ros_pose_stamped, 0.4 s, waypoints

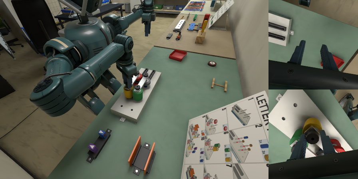R 335 -130 134, -1 0 -100, -87 49 1, 32. L 284 265 243, 1 0 -100, -9 100 0, 37. Base. Camera 587 -521 542, -34 63 -70, 90 44 -5
right_pose: {position: {x: 0.3351, y: -0.1296, z: 0.1341}, orientation: {x: 0.504, y: -0.864, z: -0.002, w: 0.004}}
right_gripper: {position: 0.0322}
left_pose: {position: {x: 0.2838, y: 0.2647, z: 0.2435}, orientation: {x: -0.045, y: 0.999, z: 0.001, w: 0.004}}
left_gripper: {position: 0.0371}
base: {forward: 0.0000, left: 0.0000, turn_left: 0.000}

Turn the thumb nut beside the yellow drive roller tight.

right_pose: {position: {x: 0.3354, y: -0.1295, z: 0.1339}, orientation: {x: 0.456, y: -0.890, z: -0.001, w: 0.004}}
right_gripper: {position: 0.0197}
left_pose: {position: {x: 0.2847, y: 0.2643, z: 0.2428}, orientation: {x: -0.046, y: 0.999, z: -0.002, w: 0.001}}
base: {forward: -0.0003, left: 0.0000, turn_left: -0.001}
